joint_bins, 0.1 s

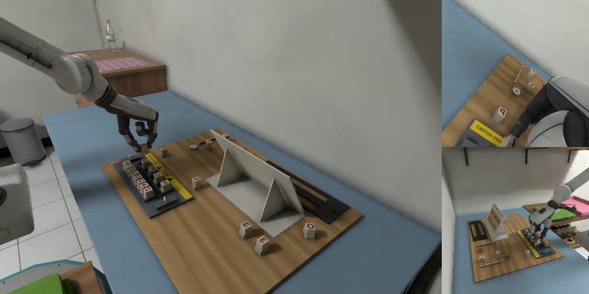R joints 13 -9 136 24 20 -44, 523 -54 93, 2 0 -100, 100 1 2, 4, tips 22 50 176, 22 87 178, 9 64 89, -14 61 80, -31 59 73. Torso joints 424. Base. Camera 295 -806 511, 51 71 -49, 81 -58 0

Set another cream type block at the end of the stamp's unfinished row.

129 128 129 132 128 124 0 128 128 128 128 128 128 128 128 128 128 128 128 128 128 128 128 128 128 128
